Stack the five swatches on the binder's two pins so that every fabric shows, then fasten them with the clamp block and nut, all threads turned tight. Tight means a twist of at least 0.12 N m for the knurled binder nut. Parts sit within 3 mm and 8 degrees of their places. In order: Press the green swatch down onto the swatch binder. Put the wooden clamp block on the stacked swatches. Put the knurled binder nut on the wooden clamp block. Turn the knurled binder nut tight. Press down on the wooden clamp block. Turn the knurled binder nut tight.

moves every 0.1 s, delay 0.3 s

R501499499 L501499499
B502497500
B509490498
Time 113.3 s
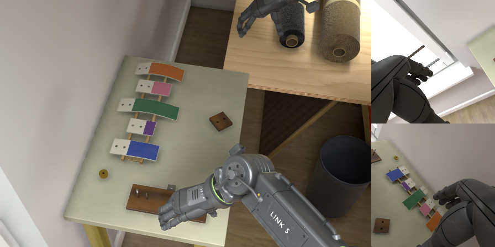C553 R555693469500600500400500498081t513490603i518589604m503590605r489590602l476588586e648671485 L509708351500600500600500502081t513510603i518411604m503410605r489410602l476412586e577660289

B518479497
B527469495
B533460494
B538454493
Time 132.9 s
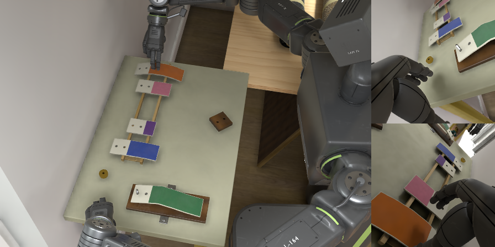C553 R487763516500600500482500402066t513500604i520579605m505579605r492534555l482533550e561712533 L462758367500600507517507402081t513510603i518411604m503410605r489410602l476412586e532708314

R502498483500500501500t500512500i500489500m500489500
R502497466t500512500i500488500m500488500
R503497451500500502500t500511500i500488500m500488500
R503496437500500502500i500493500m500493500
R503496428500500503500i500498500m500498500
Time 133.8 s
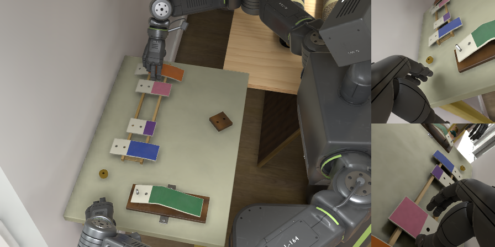C553 R487762497498600501481501402035t513515605i520563605m505563605r492534555l482533550e562712533 L462758367500600507517507402081t513510603i518411604m503410605r489410602l476412586e532708314

R503496423t500503500i500499500m500499500r500500501l500499500
R503495423499500503500t500504500i500498500m500498500r500499500
R504496423499500503500t500500501i500500501l500500501
R503496423500500503500e463498469
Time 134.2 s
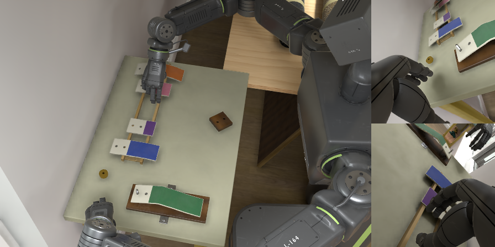C553 R488761473495600502481501402031t513517604i520561605m505561605r492534555l482533550e557711530 L462758367500600507517507402081t513510603i518411604m503410605r489410602l476412586e532708314

R503496423500500503500t500499500
R503496424500500503500
R504496424500500503500i500500499
R504496424500500503500e463496451
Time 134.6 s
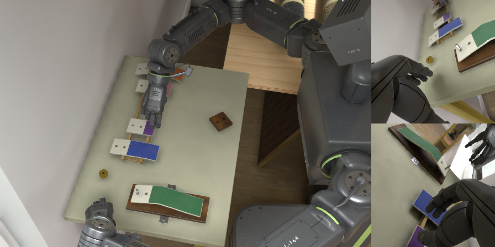C553 R488760448493600502481500402027t513519605i520560606m505559605r492533555l482533550e546712523 L462758367500600507517507402081t513510603i518411604m503410605r489410602l476412586e532708314

R504496424500500503500
R503496425
R503502430500500503500
R502509439
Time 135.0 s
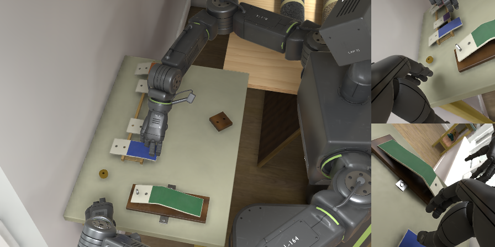C553 R489759424490599503481501402028t513519605i520559605m505559605r492533555l482533550e534711509 L462758367500600507517507402081t513510603i518411604m503410605r489410602l476412586e532708314

R502518458
R502524476
R501525491
R501521498499500501500
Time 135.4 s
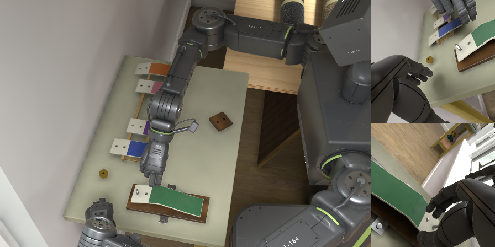C553 R490759400488599503481501402028t513519605i520560605m505559605r492533555l482533550e525710491 L462758367500600507517507402081t513510603i518411604m503410605r489410602l476412586e532708314

R501518501e501508499
R501516501
R501515501
R501513501
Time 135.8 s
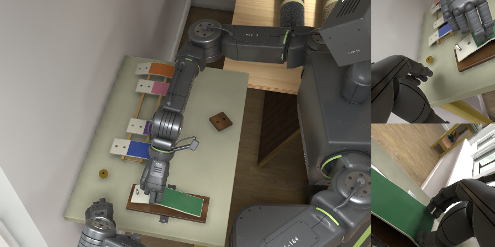C553 R490766394487599503481501402028t513519605i520560605m505559605r492533555l482533550e524715486 L462758367500600507517507402081t513510603i518411604m503410605r489410602l476412586e532708314

R501508501
R501504501
hold
hold
